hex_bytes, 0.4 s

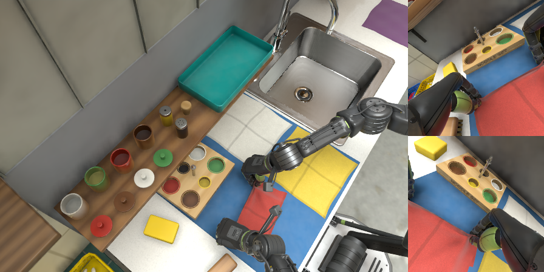R 171 1017 373, 14 97 -19, -86 22 47, 0, tips 14 37 125, 21 50 125, 4 51 125, -13 52 122, -28 53 110. L 86 1012 208, 5 100 9, 88 0 -48, 0, tips 14 -41 124, 19 -52 126, 3 -51 125, -13 -47 121, -28 -49 109. Base. Camera 1038, 0 88 48, 100 0 0

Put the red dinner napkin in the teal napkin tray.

8018287ED800800800D898007BA8057FB8498008058527FE80083F7F77FC85F7FD8057FF7FE800800800FFF800800800800800800800800800800800800800800800800800800
